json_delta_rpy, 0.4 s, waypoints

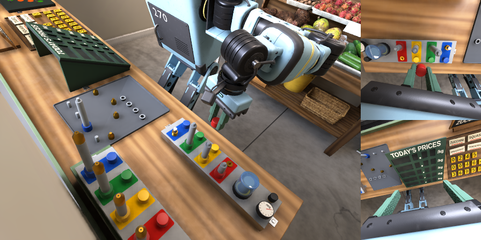R 438 -193 374, 0 0 -100, 0 -100 0, 110. L 372 507 171, 0 -1 -100, -20 -98 1, 25. Base. Camera 739 676 575, -53 -43 -73, -72 68 12

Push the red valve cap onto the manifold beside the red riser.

{"right": {"position": {"x": -0.3, "y": 0.0, "z": 0.7}, "rotation": {"roll": -0.2, "pitch": 0.2, "yaw": 0.0}}, "left": {"position": {"x": -15.9, "y": 72.9, "z": -56.1}, "rotation": {"roll": 0.3, "pitch": 0.0, "yaw": 0.0}, "grip": 0.14}, "base": {"forward": -0.7, "left": 0.2, "turn_left": 0.0}}
